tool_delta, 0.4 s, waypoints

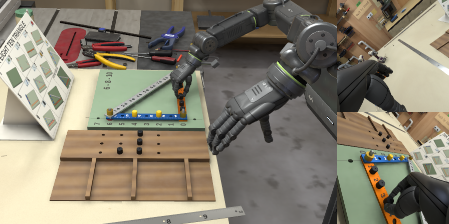R 70 782 1326, 0 100 0, -85 0 -52, 5, tips 13 27 104, 13 51 105, 6 38 53, -8 35 48, -18 35 43. L 137 435 594, 0 100 0, 98 0 18, 81, tips 13 10 103, 18 -89 104, 3 -90 105, -11 -90 102, -24 -88 86. Base. Camera 829, 2 54 84, 100 -3 0

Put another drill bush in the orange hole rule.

R500500502500500500495t501511497i502488496m500500500r500500500l500500500 L500500500500500500500 B500500500
